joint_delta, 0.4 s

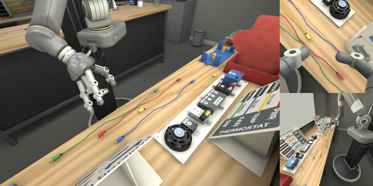R joints 40 39 -50 130 60 88 -101, 288 -386 1026, 70 4 -71, 18 -98 13, 48, tips 0 -44 170, 30 124 158, 0 27 160, -30 124 158. Torso joints 860. Base. Camera 544 -733 1356, -25 70 -67, 95 29 -5

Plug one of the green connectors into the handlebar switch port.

R489549464502631453588480t500515488i500501499m500495500r500501499 B500500500
